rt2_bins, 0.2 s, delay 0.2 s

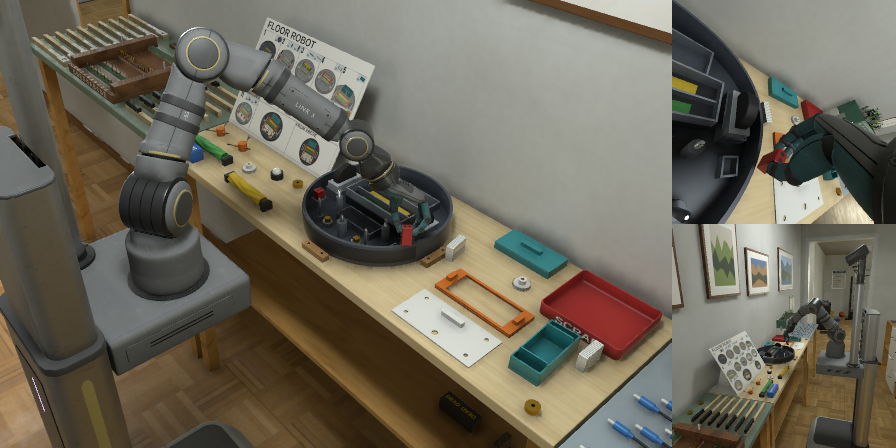R 483 -198 100, -9 -10 -99, 76 -65 -1, 16, tips 13 25 104, 18 53 105, 3 54 105. Base. Camera -352 -958 922, 53 61 -59, 76 -65 1

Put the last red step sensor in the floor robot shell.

0 128 137 124 129 139 168 252 128 128 128 128 128 128 128 128 128 128 128 128
